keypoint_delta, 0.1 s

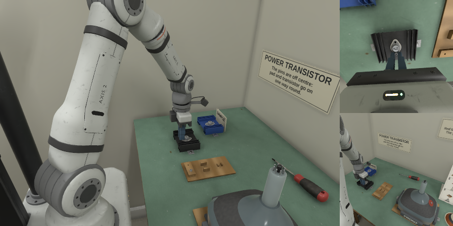R 41 487 716, 0 100 -1, 21 -1 -98, 8. Camera 1285, -1 47 88, 100 1 0

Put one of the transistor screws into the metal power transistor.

R502502499501499497499499505
